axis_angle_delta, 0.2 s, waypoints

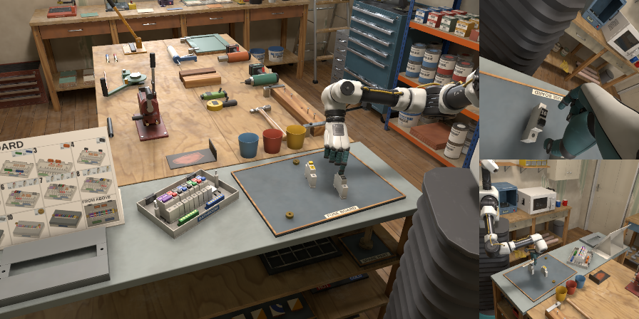R 326 -357 113, 1 0 -100, -19 98 0, 37, tips 15 11 124, 15 83 126, 6 44 74, -10 40 66, -21 39 60. Base. Camera 421 760 812, 17 -83 -53, -98 -20 -1

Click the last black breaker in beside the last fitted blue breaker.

position: -1.6 0.4 0.1; rotation: 0.03 0.06 1.00 8.0; thumb: 0.0 0.0 0.0; index: 0.0 0.0 0.0; middle: -0.1 0.0 -0.1; ring: 0.0 0.0 0.0; little: 0.0 0.0 0.0
base: 0.0 0.0 0.0
